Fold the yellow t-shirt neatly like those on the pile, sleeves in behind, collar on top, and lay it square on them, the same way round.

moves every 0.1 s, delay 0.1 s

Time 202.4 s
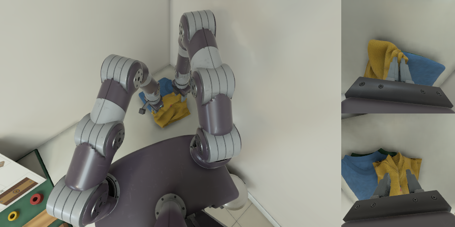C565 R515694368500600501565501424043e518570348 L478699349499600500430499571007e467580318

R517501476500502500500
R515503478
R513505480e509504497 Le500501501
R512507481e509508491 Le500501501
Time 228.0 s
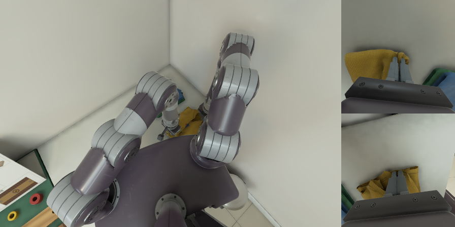C565 R549714344499600500563500422004e550587348 L499712321500600501430500571007e489586308

R501494498501500499500
R501493497
R501492496
R502491496
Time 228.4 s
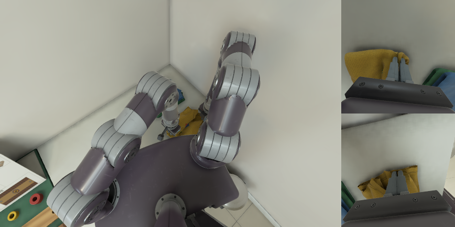C565 R549711343500600500563500422004e550584347 L499712321500600501430500571007e489586308

R503492494
R505492492
R506492491
R506494490
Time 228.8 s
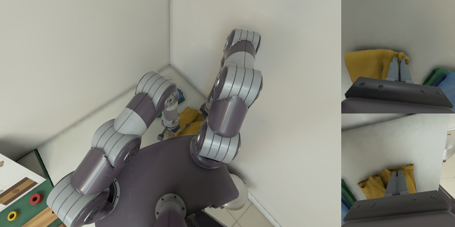C565 R551708341500600500563500422004e553581345 L499712321500600500430500571007e489586308

R506497491
R506499490
R505500490
R505501491
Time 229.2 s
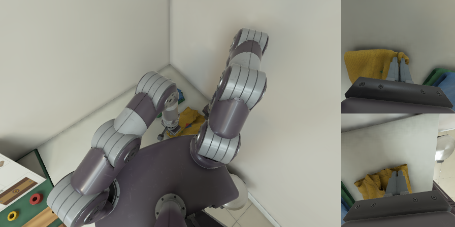C565 R554707337500600500563500422004e557581343 L499712321500600501430500571007e489586308

R505502492
R505503492
R504503493
R503502494
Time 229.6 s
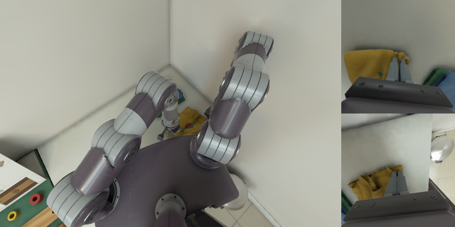C565 R556709334500600500563500422004e560583342 L499712321500600501430500571007e489586308

R503502496
R501501497
hold
hold
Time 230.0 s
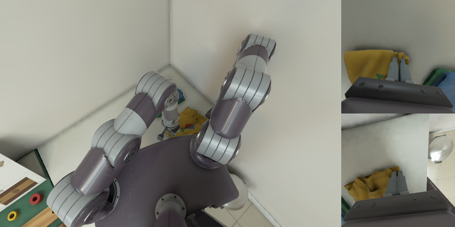C565 R557710333500600500563500422004e561584341 L499712321500600501430500571007e489586308

hold
hold
R501499498
R502499496
R503499495
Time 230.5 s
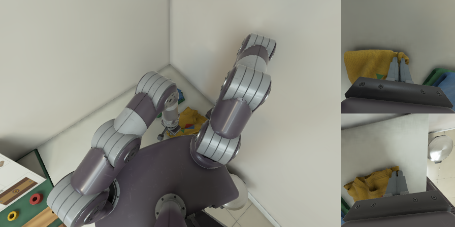C565 R558710332500600500563500422004e562584341 L499712321500600501430500571007e489586308

R503499495
R503500495
R503500495
R502501495
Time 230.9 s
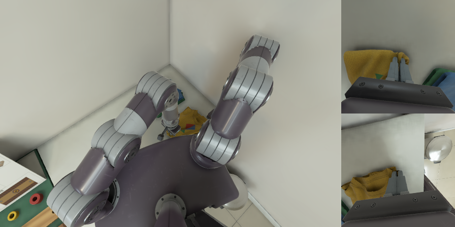C565 R559710330500600500563500422004e564584340 L499712321500600501430500571007e489586308

R502503496
R502504497
R501503498500500500510
hold
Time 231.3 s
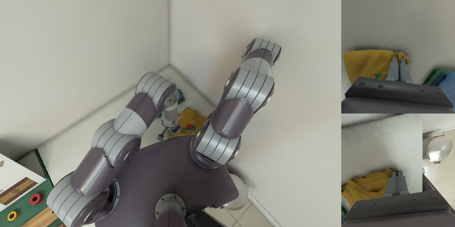C565 R560712329500600500563500422014e566586339 L499712321500600501430500571007e489586308

R500499499500500500512
R500498498
R500497497500500500512
R501497497
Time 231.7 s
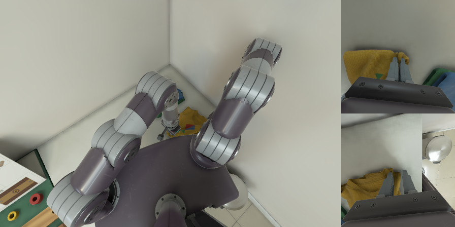C565 R560711329500600500563500422038e566586339 L499712321500600501430500571007e489586308

R501496498
R500494498
R499493499500500500503
R499491499
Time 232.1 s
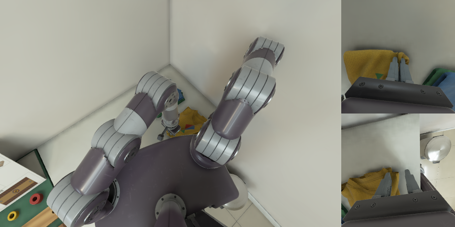C565 R561709329500600500563500422041e566584338 L499712321500600501430500571007e489586308

R499489500
R499488500
R499487500500500500508
R495487502
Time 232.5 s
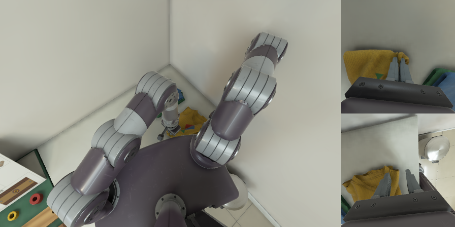C565 R560705329500600500563500422049e565578337 L499712321500600501430500571007e489586308

R492488507500500499506
R486488511
R481489516500500500506
R479491518
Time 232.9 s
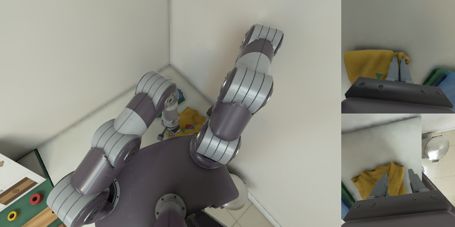C565 R555700334501600500563499422061e556573339 L499712321500600501430500571007e489586308

R479492517500499501504
R480494516500497501500
R482495515500496500504
R483496513500496500500
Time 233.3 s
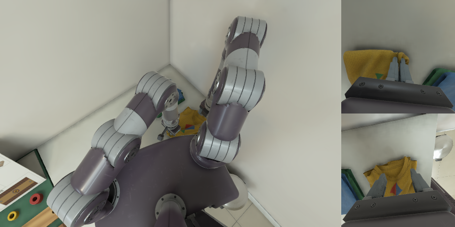C565 R546697342501600499566499425069e546570342 L499712321500600501430500571007e489586308

R484496511501496500503
R485497510501496500500
R487498510500497501500
R490499508500498501500
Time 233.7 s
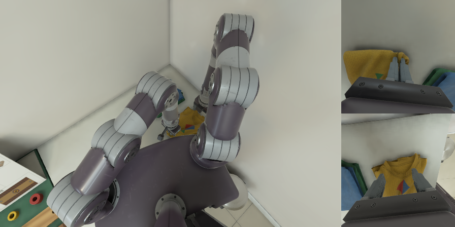C565 R540696347500600500570500428072e539569344 L499712321500600501430500571007e489586308

R493499505
R496499502500499500500
hold
hold
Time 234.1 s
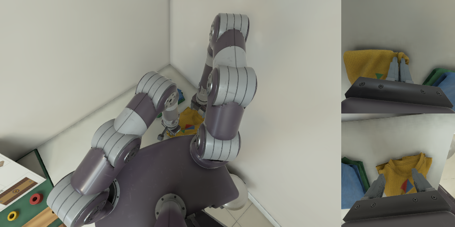C565 R538696348500600500571500429072e537570344 L499712321500600501430500571007e489586308

hold
hold
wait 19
R499499499
R497500500
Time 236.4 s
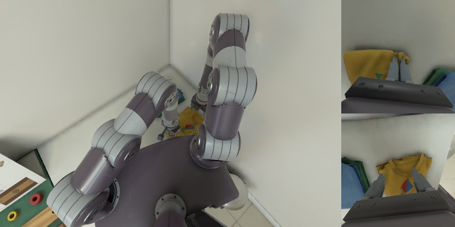C565 R538696348500600500571500429072e537570344 L499712321500600501430500571007e489586308

R492504503
R487508507499499500500e488511497 Le500500501
R483511509498499500500
R482512508497499498500e482517489 Le500500501
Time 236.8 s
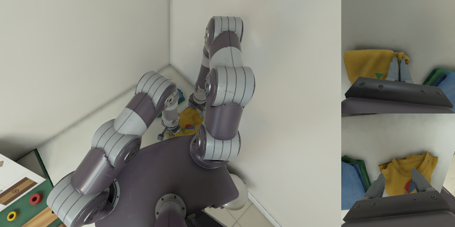C565 R533699351500600498571499430072e533572344 L499711321500600500430500571007e489585308

R485511507498499497500e483517484 Le501499501
R490508503499499496500e487514488 Le501502501
R494505501e492508495 L500500498
R497501501500500499500
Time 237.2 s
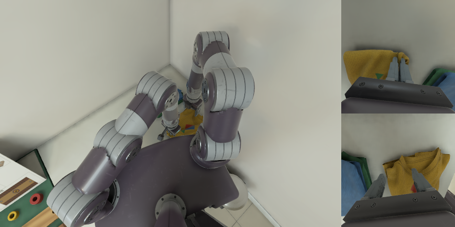C565 R528704354505600495572493431072e527579339 L499711321500600501430500571007e489585308

hold
hold
hold
R499501499
R498503500
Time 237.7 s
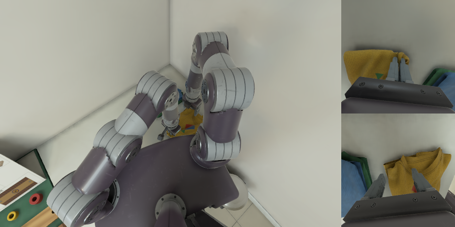C565 R528704354505600495572493431072e526579339 L499711321500600501430500571007e489585308

R497505501
R497506501501500500500
R497507500
R497508500
